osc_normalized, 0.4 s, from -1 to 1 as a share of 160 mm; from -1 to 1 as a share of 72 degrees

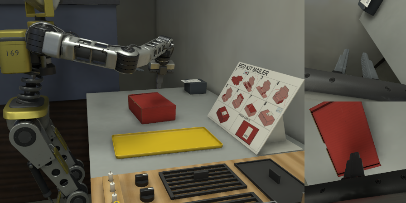R 536 -55 160, -4 27 -96, 99 -10 -7, 0. L 602 473 159, 92 16 -35, -31 -21 -93, 30. Base. Camera 115 -1293 465, 29 92 -28, 95 -30 -1

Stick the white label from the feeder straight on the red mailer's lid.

[-0.002, -0.008, -0.002, 0.000, 0.000, 0.000, 1.00, 0.006, -0.011, 0.000, 0.000, 0.000, 0.000, 0.45, 0.100, -0.009, -0.121]
